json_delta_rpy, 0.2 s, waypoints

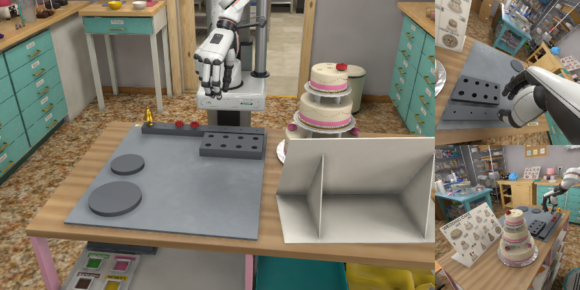R 509 35 180, 0 1 -100, 90 -43 -1, 38, tips 21 36 177, 34 96 178, 9 96 178, -14 57 94, -31 56 84. Base. Camera 1763 181 694, -86 -11 -50, -12 99 -2

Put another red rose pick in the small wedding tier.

{"arm": {"position": {"x": -12.5, "y": -40.6, "z": -29.2}, "rotation": {"roll": -0.6, "pitch": 0.1, "yaw": -2.0}, "thumb": {"thumb_x": 0.2, "thumb_y": 0.3, "thumb_z": 0.0}, "index": {"index_x": 0.0, "index_y": 0.1, "index_z": 0.0}, "middle": {"middle_x": 0.0, "middle_y": 0.1, "middle_z": 0.0}, "ring": {"ring_x": 0.0, "ring_y": 0.1, "ring_z": 0.2}, "little": {"little_x": 0.7, "little_y": 0.1, "little_z": -0.5}}, "base": {"forward": -0.1, "left": 0.0, "turn_left": 0.0}}
